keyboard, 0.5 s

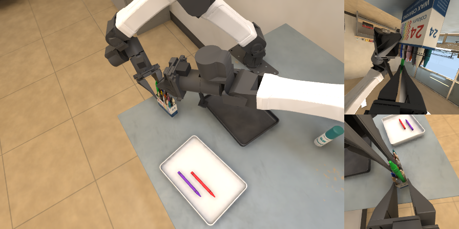R -103 548 371, 37 69 -63, -86 0 -51, 29. L -88 484 357, -90 21 39, -40 -2 -92, 6. Camera 604, -10 88 47, 99 11 0

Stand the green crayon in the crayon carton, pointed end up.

R> x1 L> a1 f11 x3
